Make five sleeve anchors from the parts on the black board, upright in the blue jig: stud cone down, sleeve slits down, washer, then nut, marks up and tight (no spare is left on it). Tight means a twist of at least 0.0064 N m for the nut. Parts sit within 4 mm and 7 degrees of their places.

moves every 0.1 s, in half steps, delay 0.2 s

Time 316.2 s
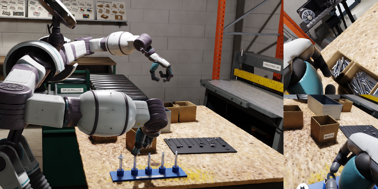C512 R499629586466592519539495592007t524538633i527574635m508555582e408568512 L531597789501600500400501500008t524462633i526421636m509446593e411557854

R496508501
R497506500
hold
R497502503
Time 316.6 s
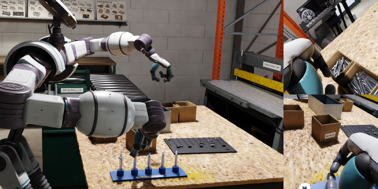C512 R498631587466592520539495592007t524538633i527574635m508555582e407568512 L532598789500600500400500500008t524462633i526421636m509446593e411557854

R497500503
R496500501
R496500501500500497500
R496500501496500487500
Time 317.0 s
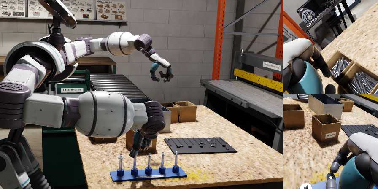C512 R498631587466592520540495592007t524538633i527574635m508555582e406568512 L532598789500600500400500500008t524462633i526421636m509446593e411557854

R496500501492500477500
R494498503488500470500
R494498503488498467500
R494498503488498467500
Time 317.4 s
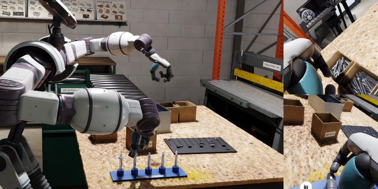C512 R497631587479597515539494592007t524538633i527574635m508555582e400564511 L532598789500600500400500500008t524462633i526421636m509446593e411557854

R494502500488500467500
R496502501488500467500
R496502501490498469500
R496502501494498479500e470486500
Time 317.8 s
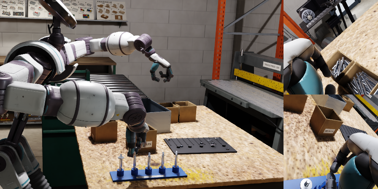C512 R497632587503600506536494593007t524538633i527574635m508555582e391557511 L532598789500600500400500500008t524462633i526421636m509446593e411557854

R499504499
R504504499500500497500
R504508499
R503506500
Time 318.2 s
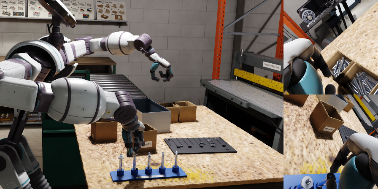C512 R497632587512599503535493593007t524538633i527574635m508555582e388555511 L532598789500600500400500500008t524462633i526421636m509446593e411556854

R500506500
hold
hold
R500502500
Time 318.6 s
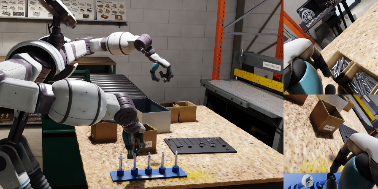C512 R498634587513599503535493593007t524538633i527574635m508555582e388556511 L532598789500600500400500500008t524462633i526421636m509446593e411556854

hold
hold
Rt500501500i500499500
Rt500499500i500501500
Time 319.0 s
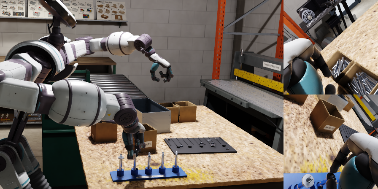C512 R498634587513599503535493593007t524538633i527574635m508555582e388556511 L532598789500600500400500500008t524462633i526421636m509446593e411556854

hold
Rt500498500
Rt500497500i499504500m500500503
Rt500495500i499508500m500499506
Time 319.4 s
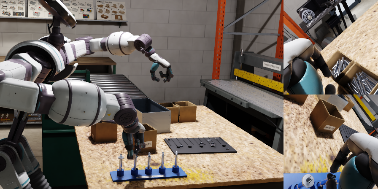C512 R498634587513599503535493593008t524537633i527575635m508555582e388556511 L532598789500600500400500500008t524462633i526421636m509446593e411556854

Rt500494501i499509500m500500507
Rt500497500m500500506
Ri500502500m500500505
hold
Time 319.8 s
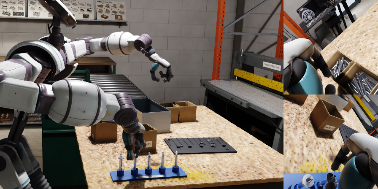C512 R498634587513599503535493593018t524531634i525584636m508554590e388556511 L532598789500600500400500500008t524462633i526421636m509446593e411556854

R500498500
hold
R500496500
R500492500
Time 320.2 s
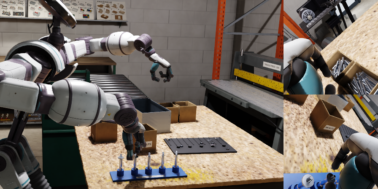C512 R498634587513599503535493593018t524531633i526585636m508554593e388556511 L532598789500600500400500500008t524462633i526421636m509446593e411556854

R500474500
R501454501500502500500
R517440515499510501500
R536440532498518504500
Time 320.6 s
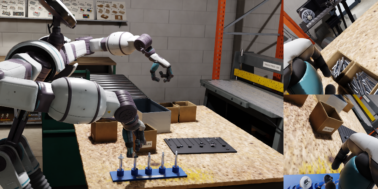C512 R498628587513599503536493593018t524531633i526585636m508554593e387555511 L532598789500600500400500500008t524462633i526421636m509446593e411556854

R560458556500522506500
R581482572500522506500
R592496581498518504500
R594498582500516503500
